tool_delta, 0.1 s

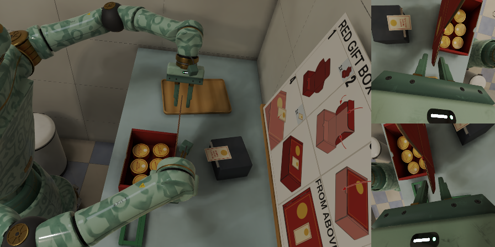R 36 738 390, 2 91 42, 100 1 -7, 27. L 58 733 683, -3 91 -42, -100 1 8, 27. Base. Camera 919, 7 77 63, 100 -9 0

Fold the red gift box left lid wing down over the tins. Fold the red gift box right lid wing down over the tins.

R500501500500500500498 L500500500500500500499 B500500500
